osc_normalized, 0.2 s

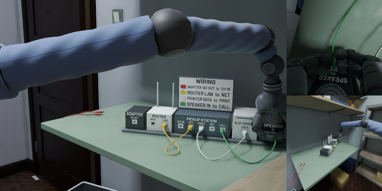R 1027 -531 40, 15 0 -99, -58 81 -9, 3, tips 0 -14 158, 15 9 159, -15 14 160. Base. Camera -68 -1240 474, 58 78 -22, 80 -60 0

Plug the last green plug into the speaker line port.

[-0.027, -0.017, 0.049, 0.000, 0.000, 0.000, 0.76, 0.000, -0.014, -0.001, 0.000, 0.017, 0.000, 0.000, 0.024, -0.004, -0.001, -0.001, -0.002]
